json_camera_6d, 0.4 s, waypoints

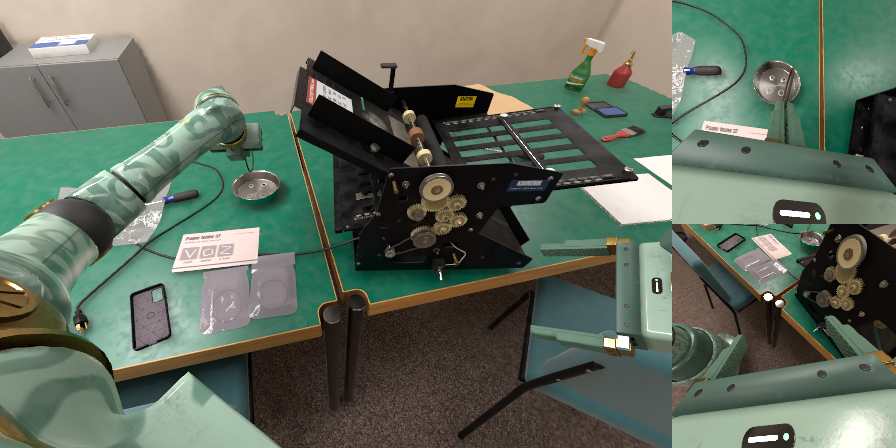R 285 88 424, -64 9 76, 37 -83 41, 110. L -224 -177 770, -8 7 99, 99 -6 8, 2. Camera 668, 0 -70 -71
{"right": {"position": [0.285, 0.088, 0.424], "rotation": [-0.672, -0.546, -0.501, 0.371, -0.833, 0.410], "gripper": 0.110}, "left": {"position": [-0.224, -0.177, 0.770], "rotation": [-0.066, -0.995, 0.069, 0.995, -0.060, 0.082], "gripper": 0.002}}

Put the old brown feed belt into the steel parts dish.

{"right": {"position": [0.285, 0.118, 0.456], "rotation": [-0.671, -0.546, -0.501, 0.371, -0.833, 0.411], "gripper": 0.110}, "left": {"position": [-0.224, -0.146, 0.803], "rotation": [-0.065, -0.995, 0.070, 0.995, -0.060, 0.080], "gripper": 0.000}}
